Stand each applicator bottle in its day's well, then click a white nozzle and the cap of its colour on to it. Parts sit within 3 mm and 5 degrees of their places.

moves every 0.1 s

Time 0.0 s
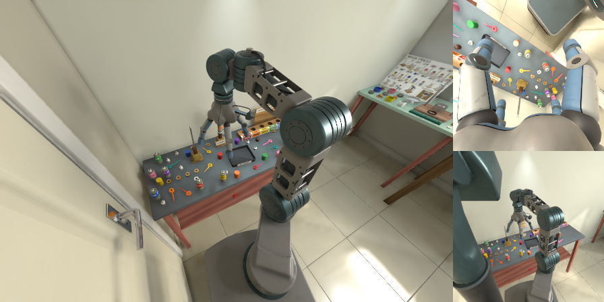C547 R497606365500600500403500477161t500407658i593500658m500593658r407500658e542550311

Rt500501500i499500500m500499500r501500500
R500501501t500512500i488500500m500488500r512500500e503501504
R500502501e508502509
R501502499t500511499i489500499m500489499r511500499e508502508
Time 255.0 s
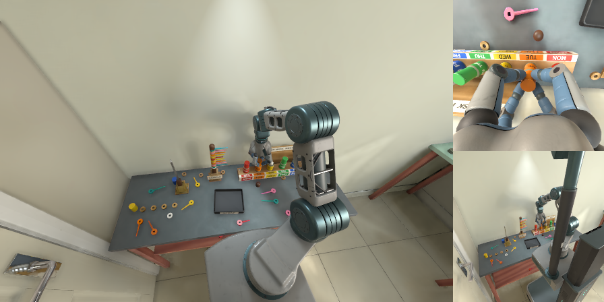C547 R544671387510599497421510560021t500480656i520500656m500520657r480500656e553564332

R500504500t500499500i501500500m500501500r499500500e501504500
R500502500t500497500i503500500m500503500r497500500
Rt500496500i504500500m500504500r496500500
hold
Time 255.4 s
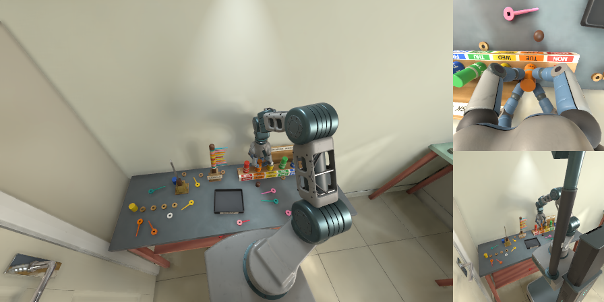C547 R544672387510599497421510560028t500477656i524500657m500524657r477500657e553565333

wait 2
Rt500498500i501500500m500502500r497500500
Ri502500500m500502500
Rt500497501i502500501
R500499500i502500501m500502501r498500501
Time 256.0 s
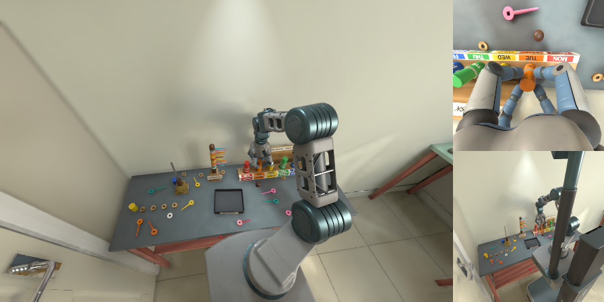C547 R544673387510599497421510560035t500473657i527500657m500527657r473500657e553565333

R500496500
R500491500m500501500
R500483500
R499476499
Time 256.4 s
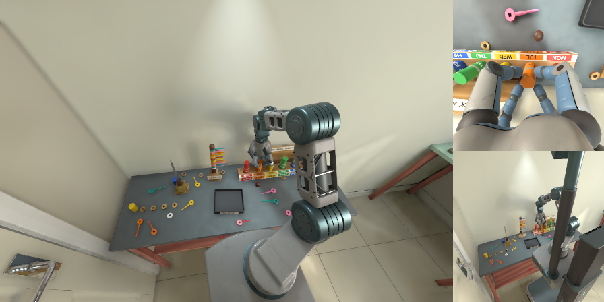C547 R544669387510599497421510560037t500472657i528500657m500528657r471500658e553563331

R496469498
R491466496r501500500
R483470491
R475478485
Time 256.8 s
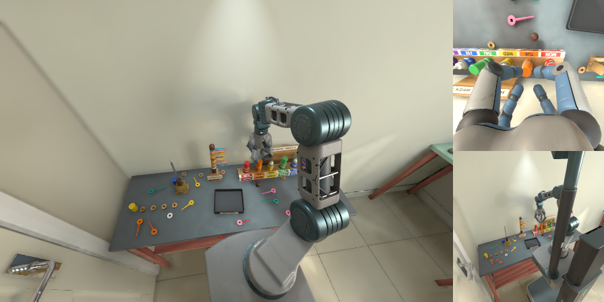C547 R540655385510599497421509560037t500472657i528500657m500528657r472500658e553559325

R467487478
R462494471
R465496462500501500500
R471495456500502500500
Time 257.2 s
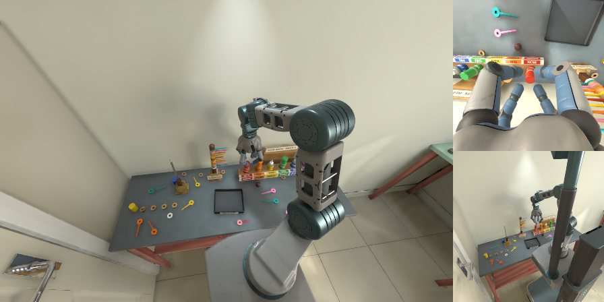C547 R526651372510599498421510561037t500472657i528500657m500528657r472500658e550555317

R476494455499505501500
R476493459499508501500
R469490468500510502500
R460486477500512502500
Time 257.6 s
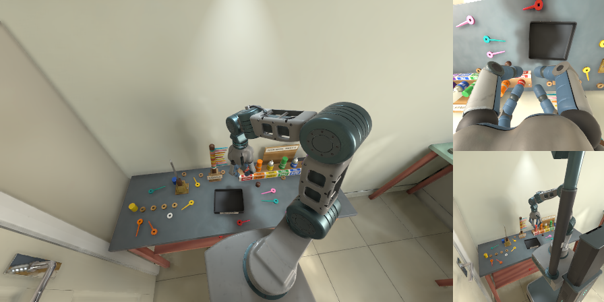C547 R514648355509600498428508569037t500472657i528500657m500528657r472500658e551552308

R453484487500513502500
R449483496500514502500
R448483502500515502500
R448483505501516502500e473508516
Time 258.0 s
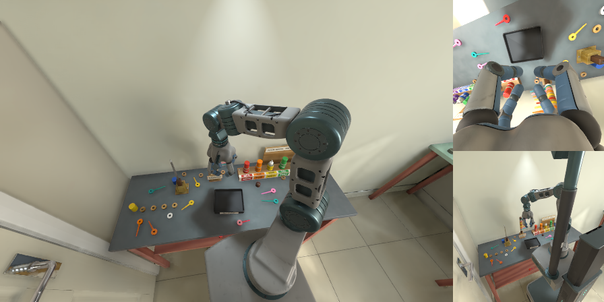C547 R493641352506600497443506582037t500472657i528500657m500528657r472500658e543552312

R449482508501516502500
R449482509501515502500
R449483511502515502500
R449485511502515502500
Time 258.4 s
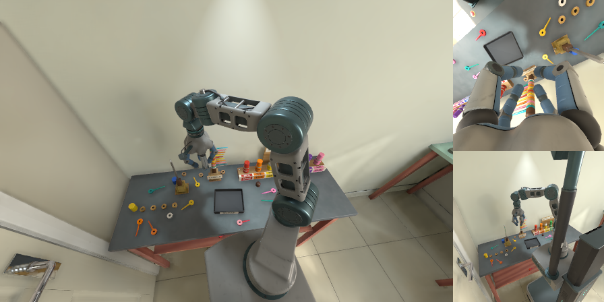C547 R471632356503600498464503593037t500472657i528500657m500528657r472500658e529555319

R449486511502514502500
R448488512502512502500
R448491513501511501500
R451494512501509501500
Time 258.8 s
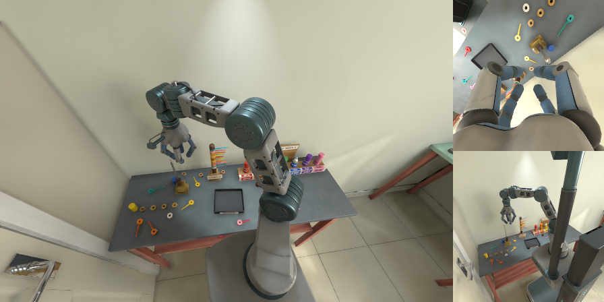C547 R449627361501600499482501598037t500472657i528500657m500528657r472500658e511560326

R457500511e462517512
R465505510501501501500e468517511
R475512509
R482518507
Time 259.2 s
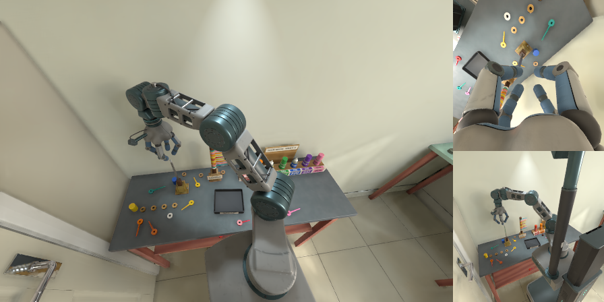C547 R433630365501600500486501599037t500472657i528500657m500528657r472500658e496567331

R487526506
R490533506
R492543506
R493550505
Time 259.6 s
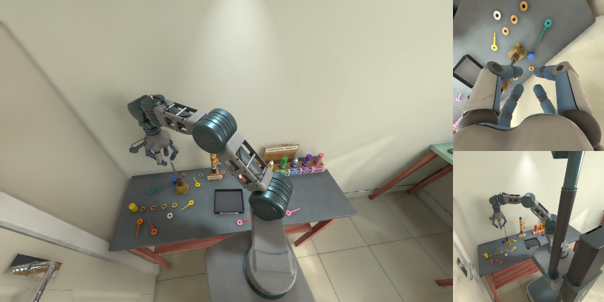C547 R428644368501600500486500599037t500472657i528500657m500528657r472500658e491572333

R496553504
R499554503e495521506
R500551502
R501547502
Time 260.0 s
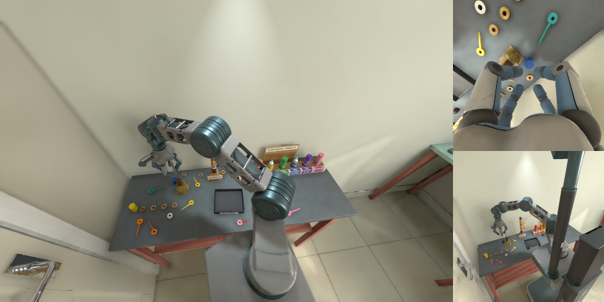C547 R427666369501600500486500599037t500472657i528500657m500528657r472500658e487581336

R500539501
R500530500
R501519500
R501512500
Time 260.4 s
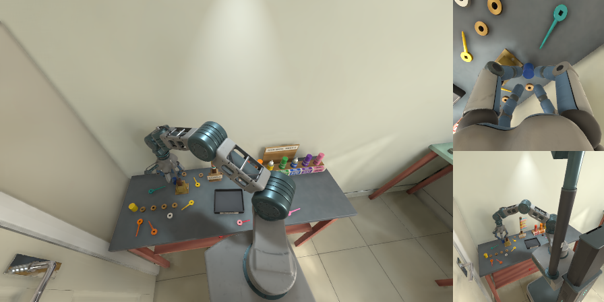C547 R427680369501600500486500599037t500472657i528500657m500528657r472500658e485586338

hold
R500501500
hold
hold
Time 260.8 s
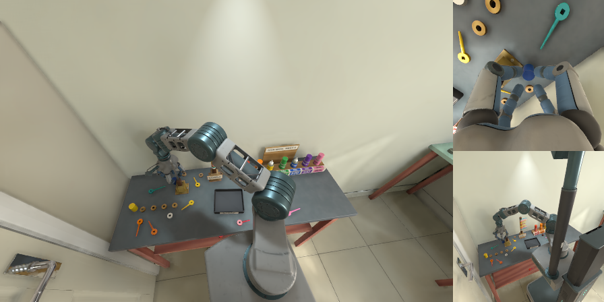C547 R427681370500600500486500599037t500472657i528500657m500528657r472500658e485587338

R500509500
R499518500
R499521500
R500517500t500505500i495500500m500496500r506500500
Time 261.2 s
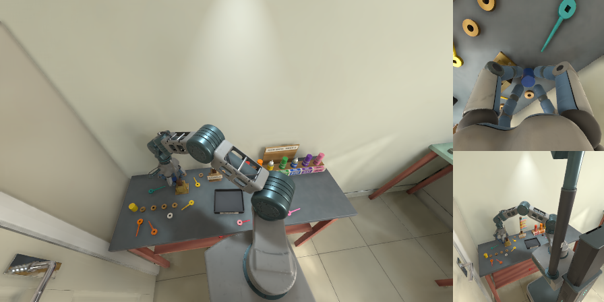C547 R427688370500600500486500599037t500472657i528500657m500528657r473500658e483589339

R501512500
R500506500t500505500i495500500m500496500r506500500
R500502500t500505500i495500500m500496500r506500500
Rt500505500i495500500m500496500r503500500
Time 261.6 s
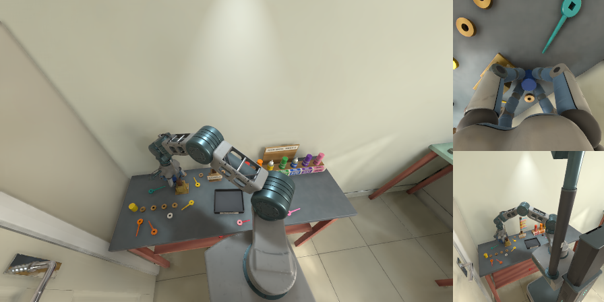C547 R427691370500600500486500599026t500478658i523500658m500524657r479500658e482591339

Rt500501500i500500499m500495500r501500499
R500501500t500508496i487500494m500488495r514500493
Rt500523486i465500477m500467479r536500476
Rt500534475i450500458m500453459r550500457
R500499500t500536472i448500452m500450453r552500451
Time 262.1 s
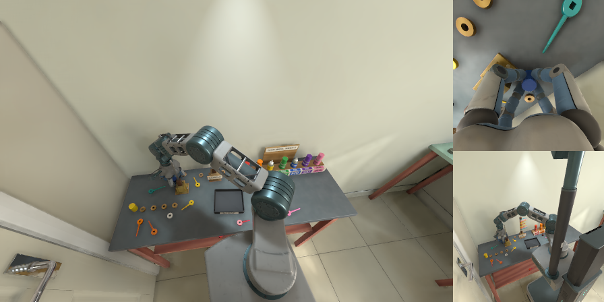C547 R427691370500600500486500599021t500481656i521500657m500521657r481500657e482591339

R500496500t500535473
R500491500t500535474
R500483500
R500474500
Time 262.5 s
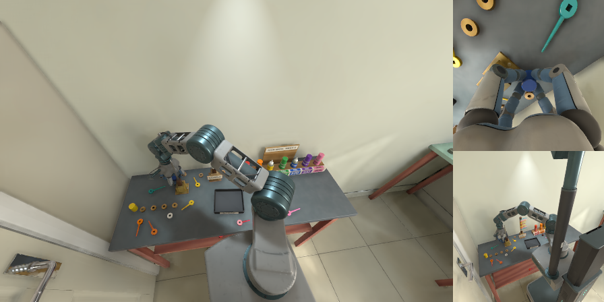C547 R427687370500600500486500599021t500481656i520500657m500521657r481500657e483589338

R501465499500498500500e508485496
R501457499500497500500e512483494
R501450498500497500500e510480494
R501447496500497500500e510479493
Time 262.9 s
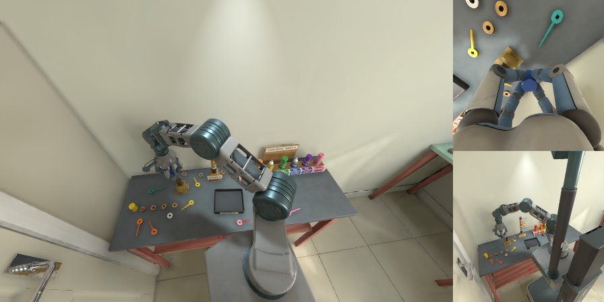C547 R427669369500600500483500599021t500481656i520500657m500521657r481500657e488581336

R502446494500496499500
R504446493500496499500
R504446491499496500500
R504447489499496500500
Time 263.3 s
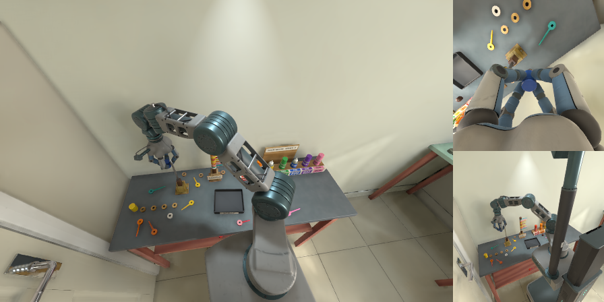C547 R429646366499600500477500597020t500481656i520500657m500521657r481500657e493572332

R507450486500496499500
R508454482500496499500
R510459476500496499500
R513465472500496499500t500534475m500450452
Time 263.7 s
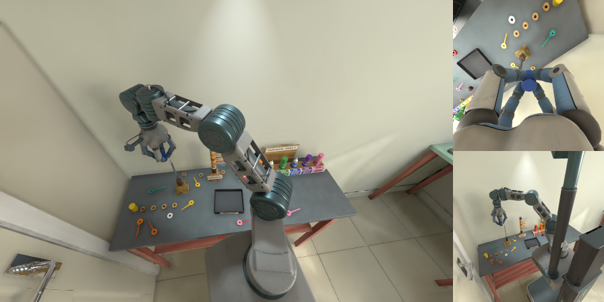C547 R432626358500600501471499596020t500481656i520500657m500521657r481500657e497564327

R517475464499496500500e523486484
R521485458499496500500e530487483
R529493459500496499500e536487481
R536499464500495499500e540487481
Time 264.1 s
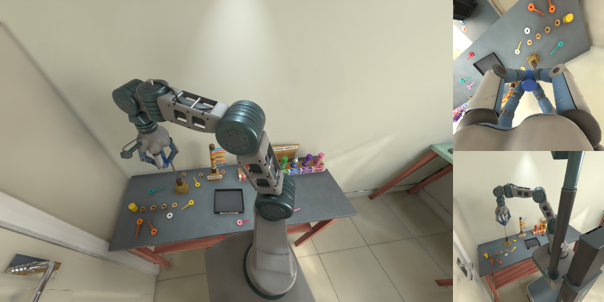C547 R441618342500600500465500594020t500481656i520500657m500521657r481500657e510557319

R544501476500495499500
R551501490499495500500
R553502502499495500500
R553502510499495500500
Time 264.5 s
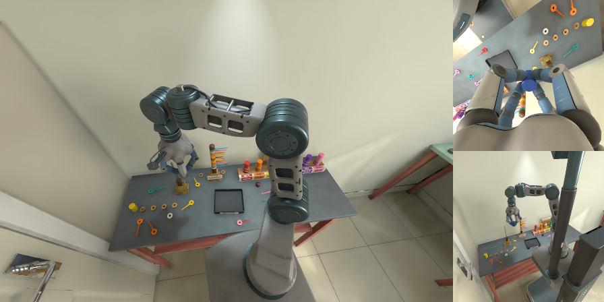C547 R462619336499600501458499591020t500481656i520500657m500521657r481500657e530553312

R552501516499494499500
R552501520500494499500
R550501523500494499500
R549500525500494499500
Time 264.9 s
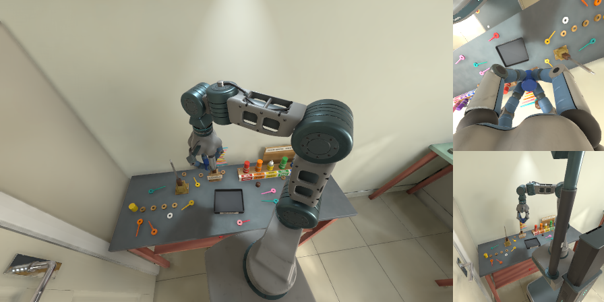C547 R484619344500600500450499587020t500481656i520500657m500521657r481500657e546551308

R547501528500494499500
R547501529500494500500
R547501529500494500500
R547501529500494499500
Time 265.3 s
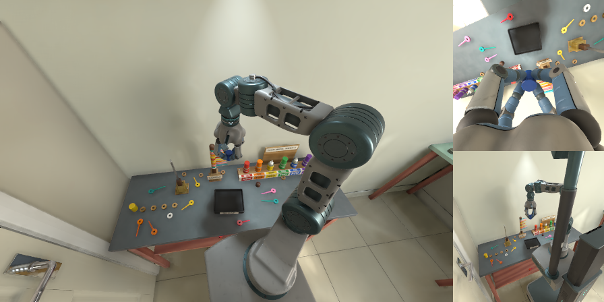C547 R504620356499600500442500582020t500481656i520500657m500521657r481500657e555550304

R546501529500494499500
R546500528500494499500
R547500527501494499500
R548500527501494500500
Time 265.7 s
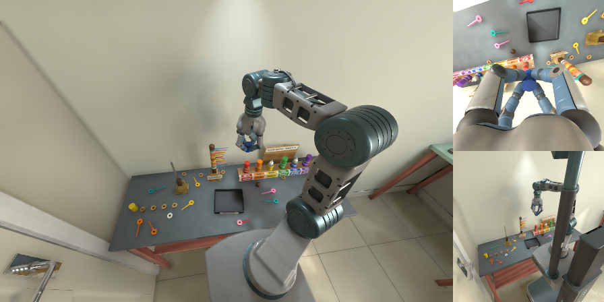C547 R525620369500600500435500576020t500481656i520500657m500521657r481500657e558551305

R548500527501494500500t500534476m500450451
R548500526501494499500
R548500525500495499500e510506513
R549500524500495499500
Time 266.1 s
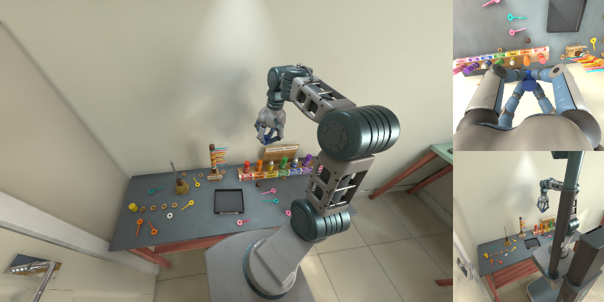C547 R546620380500600500429500570020t500481656i520500657m500521657r481500657e562552310

R551500522501495500500
R550499520501495500500
R551498517500495499500
R552499514500495499500
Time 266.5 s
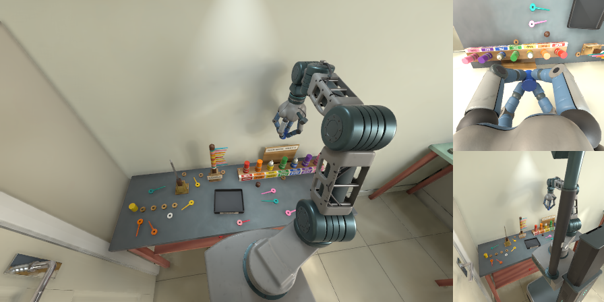C547 R568619388500600499423500564020t500481656i520500657m500521657r481500657e567555317

R551505511501496499500
R549513508501498500500
R543526507
R535538506500499499500
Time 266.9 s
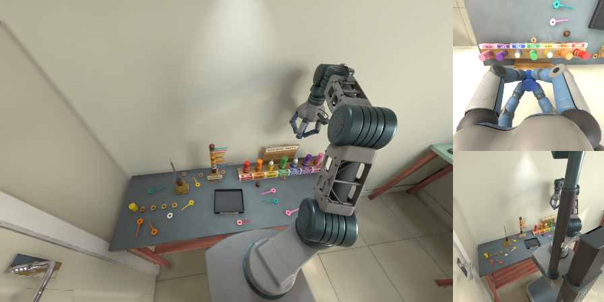C547 R588625392499600500421500561020t500481656i520500657m500521657r481500657e575559322

R525546504e513513508
R516550503
R510550502501500500500
R505547502
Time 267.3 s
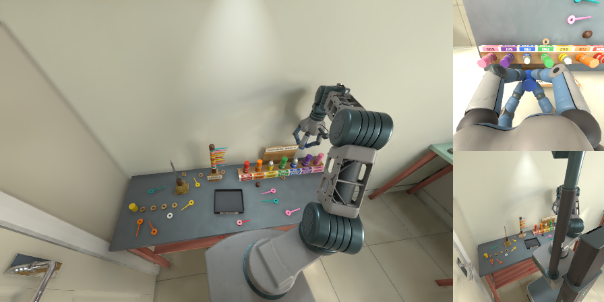C547 R597646394500600499420500560020t500481656i520500657m500521657r481500657e580565326

R502538500
R500529499
R499520500t500533477m500450450r551500452
R499513501
